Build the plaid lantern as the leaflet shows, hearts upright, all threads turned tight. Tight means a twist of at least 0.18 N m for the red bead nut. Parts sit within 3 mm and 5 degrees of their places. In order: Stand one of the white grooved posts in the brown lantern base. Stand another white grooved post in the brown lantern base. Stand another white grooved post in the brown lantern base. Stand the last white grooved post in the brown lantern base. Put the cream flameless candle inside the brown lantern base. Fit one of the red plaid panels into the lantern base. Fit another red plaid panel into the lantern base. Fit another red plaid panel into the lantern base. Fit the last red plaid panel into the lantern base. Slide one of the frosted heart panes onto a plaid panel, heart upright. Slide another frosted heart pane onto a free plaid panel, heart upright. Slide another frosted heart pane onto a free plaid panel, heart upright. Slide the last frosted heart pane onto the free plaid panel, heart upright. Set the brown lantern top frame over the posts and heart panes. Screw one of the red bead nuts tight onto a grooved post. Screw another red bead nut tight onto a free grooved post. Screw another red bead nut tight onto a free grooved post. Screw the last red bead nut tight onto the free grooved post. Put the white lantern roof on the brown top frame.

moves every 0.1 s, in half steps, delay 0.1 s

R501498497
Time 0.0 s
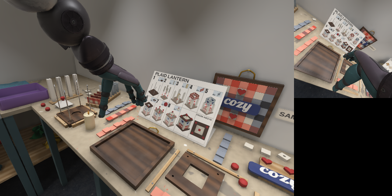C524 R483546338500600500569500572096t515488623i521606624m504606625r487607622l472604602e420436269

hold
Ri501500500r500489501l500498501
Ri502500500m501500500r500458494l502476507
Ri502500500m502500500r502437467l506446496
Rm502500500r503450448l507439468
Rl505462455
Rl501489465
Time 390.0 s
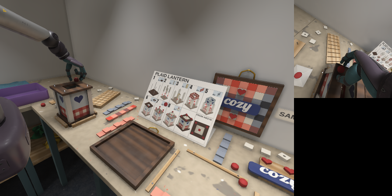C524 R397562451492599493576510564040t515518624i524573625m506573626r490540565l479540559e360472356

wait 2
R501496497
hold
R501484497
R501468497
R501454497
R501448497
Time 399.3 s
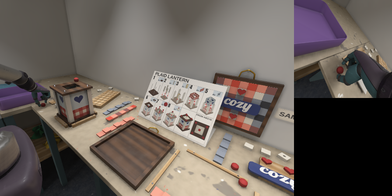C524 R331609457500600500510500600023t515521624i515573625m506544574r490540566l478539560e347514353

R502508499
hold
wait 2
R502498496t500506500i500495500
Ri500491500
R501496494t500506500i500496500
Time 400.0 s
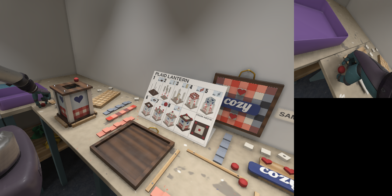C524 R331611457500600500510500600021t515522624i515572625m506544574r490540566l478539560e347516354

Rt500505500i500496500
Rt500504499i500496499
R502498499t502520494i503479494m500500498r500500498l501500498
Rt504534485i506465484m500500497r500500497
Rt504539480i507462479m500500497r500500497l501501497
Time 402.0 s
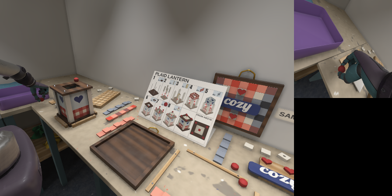C524 R331601457500600500510500600010t515530624i516564625m506545563r490542556l478542551e347510351

Rt501519494i503482494
Rt502521493i504480493
Rt502522493
Rt502521493i503480493
Rt502521493
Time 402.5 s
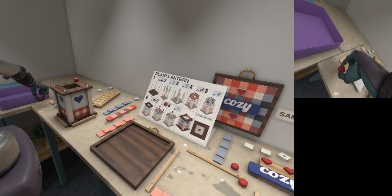C524 R331601457500600500510500600009t515530624i517563625m506545563r490543556l478542551e347510351

hold
Rt502519494i502481493
R507480496500496500500t501517495i502482494
R516446492500488500500i502483494
R539412486500474500500t502516495i503484495
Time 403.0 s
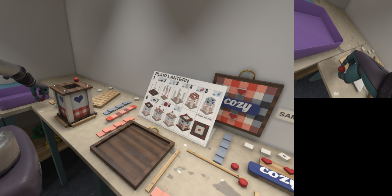C524 R331601457500600500509500600009t515530624i515563625m506545563r490543556l478542551e347509351

R566392481500458500500t501515495
R588388474500442500500t501515496i502485496
R602388469500432500500
R604386465500426500500i502485495
R606384464500424500500t500512497i502487496
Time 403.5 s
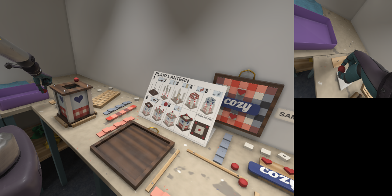C524 R344582453500600499480501598009t516530624i515564625m506545563r490543556l478542551e369485352

R607384466501422502500t500509498i502489497
R608386465501422502500t500508498i501492498e659452484
R615394463501420502500t500507498i501493498
R621406462500414500500t500506498i501494498
R631430460498408501500m500500501r500500501l500500501
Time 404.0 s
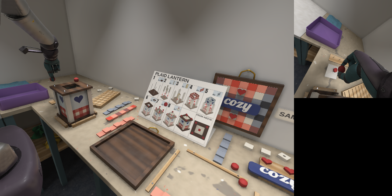C524 R366560447501600501433500575010t515529624i515564625m506545563r490543556l478542551e405470350

R642458457498402501500t500508498i501492498
R647484454497398502500t501513497i502488497
R651502454497396502500t501521493i503481493
R653512453497396502500t502522493i504479492
R653520453496396501500t501519494i503480493m500500499l501500499
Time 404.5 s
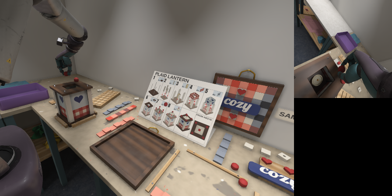C524 R396551438501600502400501510009t515530624i515564625m506545564r490543557l478542552e429475355

R635524457497408499500t501518495i502481494r500500499
R602526467497430499500i502482494e531548540
R564524477497456499500t501516495i503483494
R538520485497474499500t501513496i502487496
R518514491t500510497i501490497
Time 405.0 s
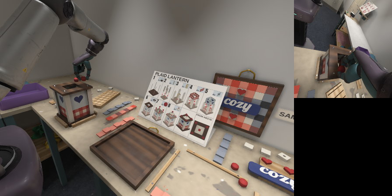C524 R418555432500600502408501460009t515530624i516563625m507545563r490543556l478542551e436482360

R510508493497494499500t500508498i501492498
hold
R502500496
hold
Rt500507498i501492498
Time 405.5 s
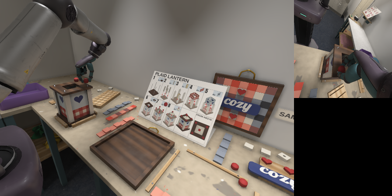C524 R420557431500600500411500455010t515529624i515564625m507545563r490543556l478542551e436484362

R501500497i501493498
Rm500500501
Rt501509498i502492498
Rt501512497i502489497
Rt501514496i502487496
Rm500501499
hold
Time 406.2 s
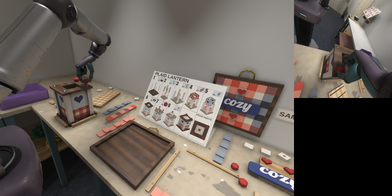C524 R420557431500600500411500455010t515529624i516564625m507545563r490543556l478542551e436484362

R502504499i502486496
R501512502
R501514502
R500510500t501512497i501487496
R501506497
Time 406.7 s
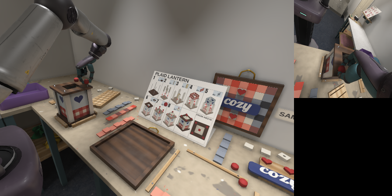C524 R420559432500600500411500455010t515530624i516564625m507545563r490543556l478542551e436485363

R501506497t501511497i502488496
R501508497t501510498i502489497
R501508497i502490497
Rt501511497
Rt501510497
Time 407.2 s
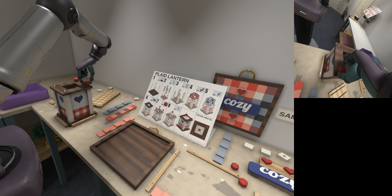C524 R420561432500600500411500455011t515529624i516563625m507545562r490543556l478542551e437486363

hold
Rt501510497
Rt501513497i502488497
Rt501515496i502486496
Ri502485495
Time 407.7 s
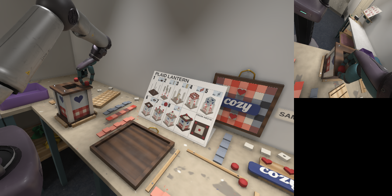C524 R421561432500600500411500455010t516530624i516564625m507545562r490543556l478542551e437486363

Rt501513497i501486496
Rt501510497i501489496
Rt500509498i501490497
Rt500508498i501492498
Rt500510498i501491498
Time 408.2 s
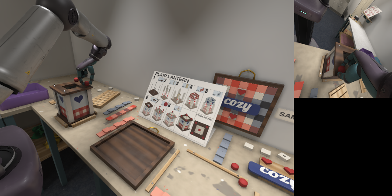C524 R421561432500600500411500455011t516529624i515563625m507545562r490543556l478542551e437486363

R501500497t501511497i502490497
R501502497t501510497
R501504497t500507498i501492498
hold
R499502496500510500500t500512497i501489497
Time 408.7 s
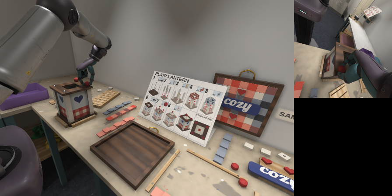C524 R421562432500600500411500455011t516529624i515563625m507545562r490543556l478542551e437486363

R498500497500530500500
R498500497502562499500
R498500497502594499500t501511497
R498500497502618499500
R499500498501630502500t501510498i501491498
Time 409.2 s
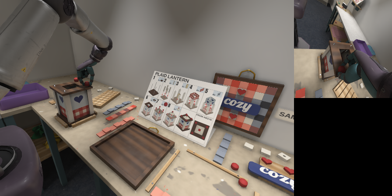C524 R420562432501600500401501489011t515528624i515563625m507545562r490543556l478542551e437481358

R501500497501636502500i501492498e456424411
R501500497501638502500
R501500497503638501500t502510498i501493498
R502500496502638499500t502508498i501495498m500500501
R501500494502626499500t502506499i500496499m500499502r500500501l500500501
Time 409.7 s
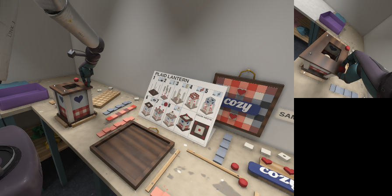C524 R420562432500600499433501574011t514528625i515563625m507545562r490543556l478542551e429466341

R501500494502610499500r500500502l500499502
R499500496502592499500t502510498i501490498m500499502
R501498497502582499500t502513496i502485495m500500501
R499498498502578499500t502511497i502486496m500501499r500500499l500501499
R499498498502578499500t502508498i502488497e395506500
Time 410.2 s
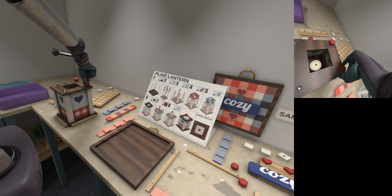C524 R420562432499600499499501600009t515531624i515565625m507544565r490543558l478541553e413461333

R498498497502578499500t501508498r500501498e391514505
R501500497501582497500m500500499
R501500497501590497500e363540518
R501498497499600496500t500507498i501489497l500500499
R501496497499612496500t500506498i501490497
